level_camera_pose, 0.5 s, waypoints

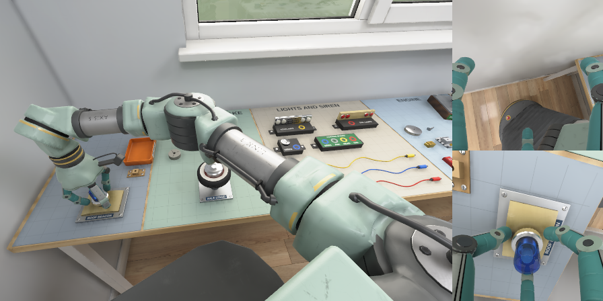R -343 486 324, 0 100 0, -16 0 -99, 49, tips 0 -33 147, 28 17 147, -28 16 147. L -333 114 -274, -57 78 25, -32 -49 81, 142, tips 0 82 147, 71 -41 147, -71 -41 147. Base. Head -33 44. Camera 524, 0 69 72, 100 0 0
R414622331500600500484500401049t500500500i500500500m500500500 L417529181443578525468451581142t500500500i500500500m500500500 B500500500 E500500

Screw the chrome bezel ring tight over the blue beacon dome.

R414622331500600500584500446049t500499500i499500500m499500500
